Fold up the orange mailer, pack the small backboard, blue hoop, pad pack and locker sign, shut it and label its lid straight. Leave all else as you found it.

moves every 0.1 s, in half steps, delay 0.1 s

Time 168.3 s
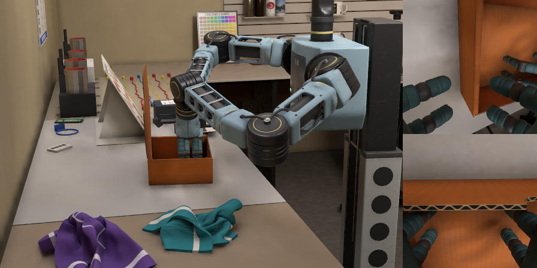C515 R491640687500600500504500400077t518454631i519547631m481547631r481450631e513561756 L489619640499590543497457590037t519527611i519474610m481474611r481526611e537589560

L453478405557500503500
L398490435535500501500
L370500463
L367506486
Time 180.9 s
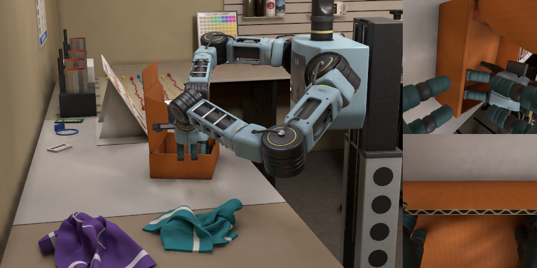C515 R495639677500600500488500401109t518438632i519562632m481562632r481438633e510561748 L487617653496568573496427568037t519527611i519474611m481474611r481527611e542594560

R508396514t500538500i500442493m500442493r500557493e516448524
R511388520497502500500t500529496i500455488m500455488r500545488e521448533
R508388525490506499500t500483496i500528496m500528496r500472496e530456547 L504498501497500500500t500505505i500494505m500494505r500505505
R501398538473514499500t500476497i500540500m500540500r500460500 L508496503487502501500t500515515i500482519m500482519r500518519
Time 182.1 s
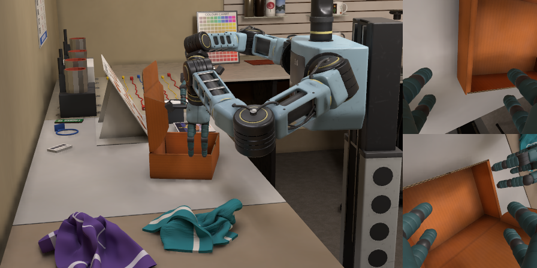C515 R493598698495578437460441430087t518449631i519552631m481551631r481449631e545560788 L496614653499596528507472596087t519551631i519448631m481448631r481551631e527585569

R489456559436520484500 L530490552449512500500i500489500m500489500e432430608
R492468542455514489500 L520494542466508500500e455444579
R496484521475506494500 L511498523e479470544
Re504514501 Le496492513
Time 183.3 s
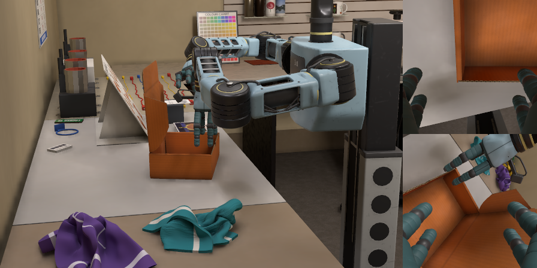C515 R491590707493552415448425459087t518449631i519552631m481551631r481449631e560566794 L501612661500600500513500599111t519563631i519437631m481437631r481563631e515574587

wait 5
Lt500501500i500499500m500499500r500501500
R500490511486504494500 L501502521t500503500i500497500m500497500r500503500e493486518
R496474530463508489500e524500504 L500504554e486472548
R490462550445510482500e530500507 L497504582
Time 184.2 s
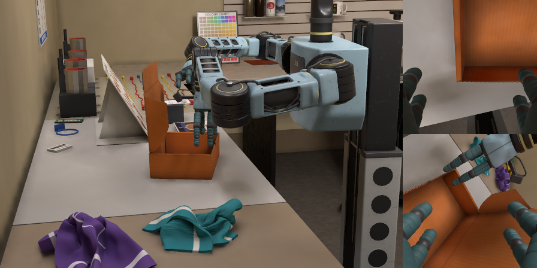C515 R491590707493550414447425460087t518449631i519552631m481551631r481449631e561566794 L501613661500600500513500599112t519565631i519435631m481436631r481565631e515573588

R486456562435510477500 L494504596500500500500
R469454565439508479500e499684467 L490504600e487492598
R449454565448504484500e448790397 L489504599
R428460575453508487500e412822347 L486512593
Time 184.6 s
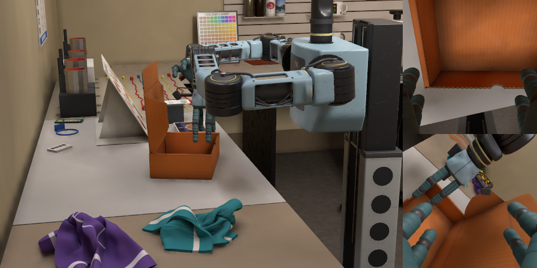C515 R489582715495525403437424484087t518449631i519552631m481551631r481449631e564567795 L500614677500600499513501599112t519566631i519433631m481434631r481567631e512570603

R402476623 L487528586
R387496670 L492550571
R402522668 L499572549
R445522586 L503582528
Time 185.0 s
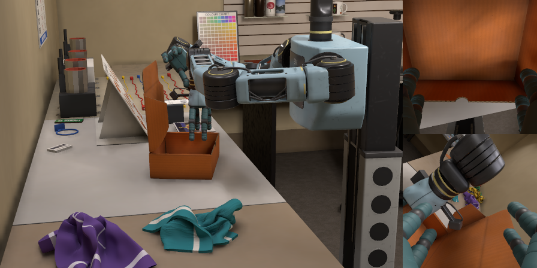C515 R479572717501512401439421489087t518449631i519552631m481551631r481449631e548598780 L497618692501600499513501599112t519566631i519433631m481434631r481567631e512570618

R476500499 L503582508
R489492458 L503572497
R496494445 L503558497
R497496446 L503544503
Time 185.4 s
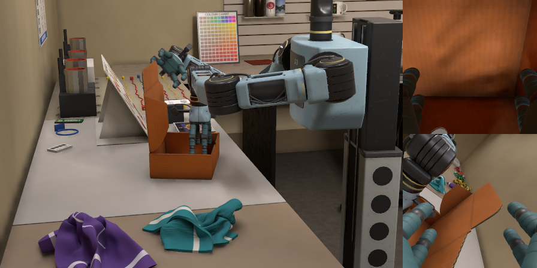C515 R472575727492505400432426502087t518449631i519552631m481551631r481449631e545604774 L497630696500600499513501599112t519566631i519433631m481434631r481567631e513576621

R497498449 L503532506
R497498455 L503526506
R499498462 L501522501
R500496475 L501520499
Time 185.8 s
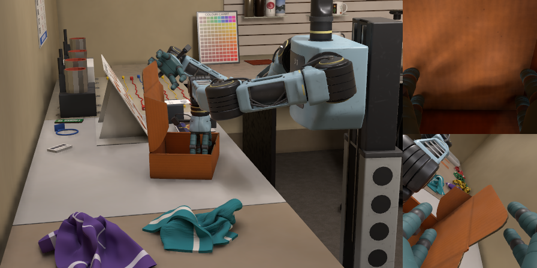C515 R471575718492505400433426501087t518449631i519552631m481551631r481449631e544606771 L497638697500600499513500599112t519566631i519433631m481434631r481567631e514579622

L501520499
L503520497t500499500i500501500r500499500
hold
Lm500502501
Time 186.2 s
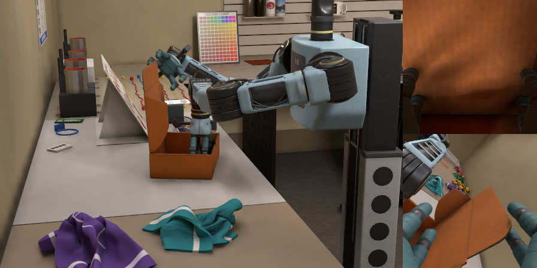C515 R471574714492506400433426501087t518449631i519552631m481551631r481449631e543606771 L497640697499600500513500599112t519567631i519433631m481433630r481567631e514579623

Li500502501
R500500497 Lt500499501i500503501r500499501
Lm500503501
R499500499499500504500 Lr500498501
R497506500503500520500 Li500503502m500503502
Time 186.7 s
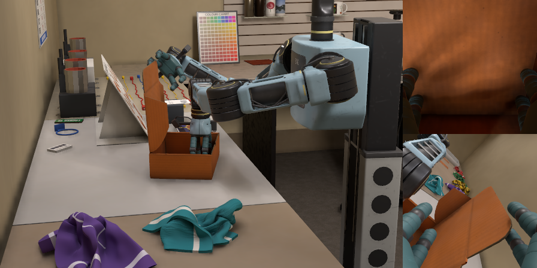C515 R471575714492505400433426501087t518449631i519552631m481551631r481449631e543606771 L497640697499600500513500599112t519567631i519433630m481432630r481567631e514579623

R494512500504500535500 Li500504502m500504502
R492516500506500548500
R490516501507500552500
R490516501507500555500 Lt500498501
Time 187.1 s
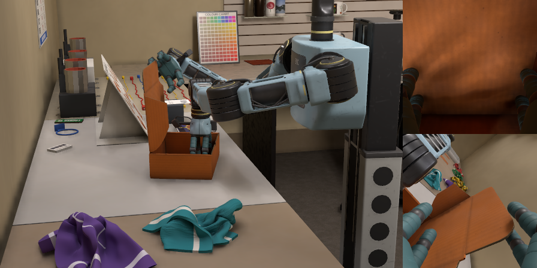C515 R470576714491506401447415500087t518449631i519552631m481551631r481449631e543608769 L497640697499600500513500599112t519567631i519433631m481433631r481567631e514579623

R492516500507500552500 Li500505502m500505502r500497502
R500512497506500548500e504510496
R508510497507500544500
R517510497506500545500 Li500505502
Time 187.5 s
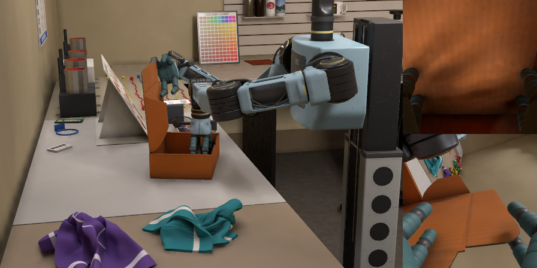C515 R468579714489506401476403496087t518449631i519552631m481551631r481449631e542610767 L497640697499600500513500599112t519567631i519433631m481433631r481567631e514579623

R520514497506500548500 Lm500505502
R520518497506500548500r500499499
R518524496506498548500r500498499 Li500506502m500506502r500496501
R517530497506498545500 Lt500497500
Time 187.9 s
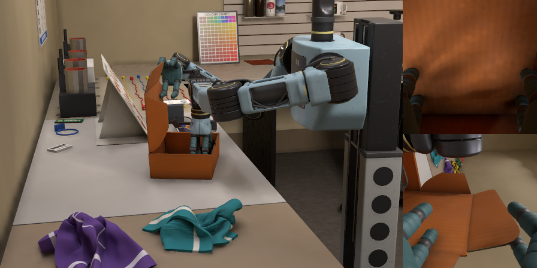C515 R472581714487507401502400493087t518449631i519552631m481552631r481451632e546613766 L497640697499600500513500599112t519567631i519433631m481433631r481567631e514580623

R516534496506498540500r500494499
R514540497504498533500r500491499
R511544497503498523500m500497501r500490499
R510550499m500496501r500489498 Lr500495502
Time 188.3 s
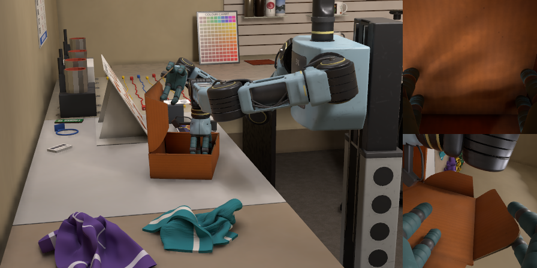C515 R475586714485507401525404490087t518449631i519552631m481554631r481454632e551617764 L497640697499600500513500599112t519567630i519433631m481433631r481567631e514580623

R508552497500500503500m500494501r500490498 L501518499t499497502i500506503
R506554497499508490500m500492501r500492498
R506554497497516477500m500490502r500495499 Lm500507503
R500552497496522467500m500488502r500502501 Li500507503r500495502
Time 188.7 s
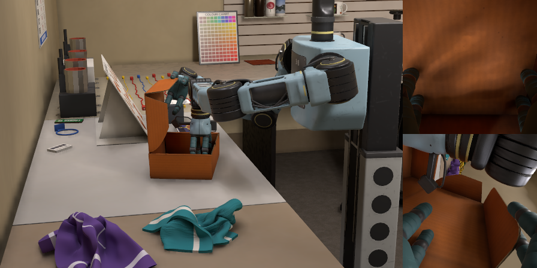C515 R476594713484506402529405489087t518449631i519552631m481558630r481444630e555620762 L497640697500600500513500599112t518567631i519433631m481433631r481567631e514580623

R496548496493526462500m500487502r500505501 Lt500496502r500495502
R489540494490528459500m500486502
R483532494489528460500m500486502 Li500508502
R479522493489526463500m500485502 Lr500495502
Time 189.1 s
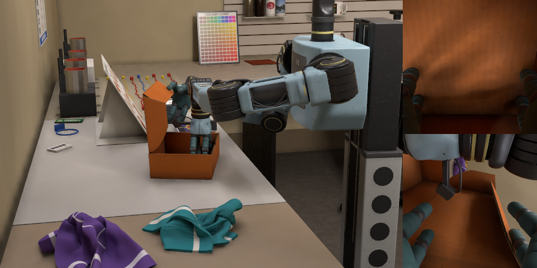C515 R476601713473507404511401490087t518449631i519552631m481557630r481446631e564623761 L497640697499600500513500599112t518566631i519433631m481433631r481567631e514580623

R483514494490522470500m500486501
R506500497496504487500m500487501 Lm500508502
R528486500501486501500 Lt500496501r500494502
R542468500503476506500
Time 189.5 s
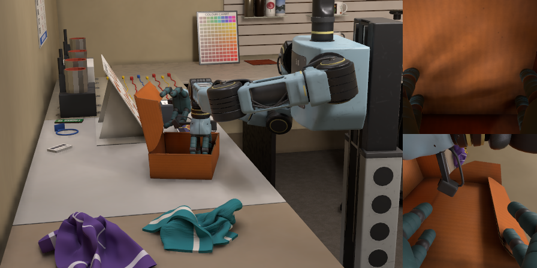C515 R473604712461507408492400496087t518449631i519552631m481550631r481448631e567624761 L497640697499600500513500599112t518566631i519433631m481433631r481567631e514580623

R544454499501474504500m500494501 Li500508503m500508503
R537446500500474500500m500497500
R533448507499474499500t500507500i500493500r500508500e477478525
R544458535499476499500t500512492i500489493m500502499r500513491 Li500509503
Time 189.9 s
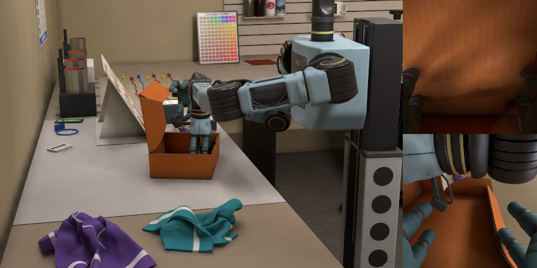C515 R481597712474508404495400493087t518449631i519552631m481544632r481448631e566622764 L497640697499600500513500599112t518566631i519433630m481433630r481566631e514580623

R555474569499478499500t500512490i500489492r500513490
R551492599499484499500t500517483i500484485m500502500r500518483 Lm500509504
R538508615t500514486i500485485m500501500r500514486
R518520620504494499500t500510490i500487487r500511489 Li500509504r500494503
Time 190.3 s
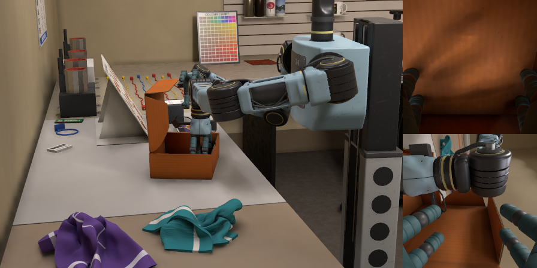C515 R489592722486507401496400493060t519463621i519539624m481546631r481463622e567619769 L497640697499600500513500599112t518566631i519433631m481433631r481566631e514580623

R500532613514496497500t500503499i500492497m500482496r500507498 Lm500510504
R469546591535496496500t500501498i500497496m500496495r500502497
R442558564557496491500m500485482 Li500510503m500510503
R421566537571498489500m500491483
